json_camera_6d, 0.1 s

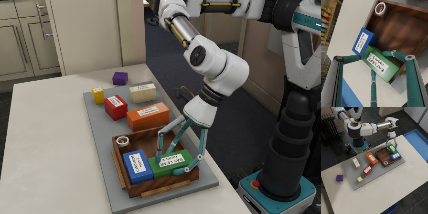R 19 147 801, -49 81 33, 81 28 51, 54, tips 0 -28 198, 34 15 199, -33 15 199. Base. Camera 645, -1 -83 -55
{"arm": {"position": [0.019, 0.147, 0.801], "rotation": [-0.322, -0.516, 0.794, 0.812, 0.281, 0.512], "gripper": 0.054, "thumb": [0.000, -0.028, 0.198], "index": [0.034, 0.015, 0.199], "middle": [-0.033, 0.015, 0.199]}, "base": [0.000, 0.000, 0.000]}

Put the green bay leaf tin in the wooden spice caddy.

{"arm": {"position": [0.019, 0.148, 0.802], "rotation": [-0.321, -0.516, 0.794, 0.812, 0.281, 0.511], "gripper": 0.039, "thumb": [0.000, -0.029, 0.198], "index": [0.022, 0.013, 0.197], "middle": [-0.023, 0.013, 0.198]}, "base": [0.000, 0.000, 0.000]}
